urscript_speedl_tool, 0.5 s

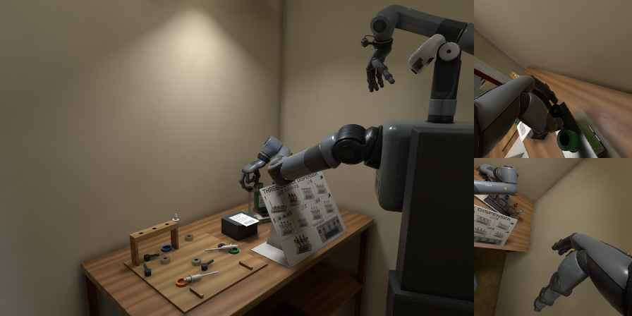R 540 12 1251, 36 92 -18, -11 23 97, 96, tips 17 -13 122, 29 106 123, 6 107 125, -18 107 121. L 61 485 1501, 0 100 0, 95 0 30, 31, tips 17 -23 124, 26 -71 125, 6 -71 124, -13 -40 66. Base. Camera 653, 0 23 97, 100 1 0

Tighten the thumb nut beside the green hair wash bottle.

speedl(in_tool([0.000, 0.000, 0.000, 0.00, 0.00, 0.00]), a=5) # right
rq_move(0) # right
set_thumb([0.000, 0.000, 0.000]) # right
set_index([0.000, 0.000, 0.000]) # right
set_middle([0.000, 0.000, 0.000]) # right
set_ring([0.000, 0.000, 0.000]) # right
speedl(in_tool([-0.003, 0.001, -0.001, 0.00, 0.00, -0.22]), a=5) # left
rq_move(172) # left
set_thumb([0.000, 0.000, 0.000]) # left
set_index([0.000, 0.000, 0.000]) # left
set_middle([0.000, 0.000, 0.000]) # left
set_ring([0.000, 0.000, 0.000]) # left
set_base([0.000, 0.000, 0.000])
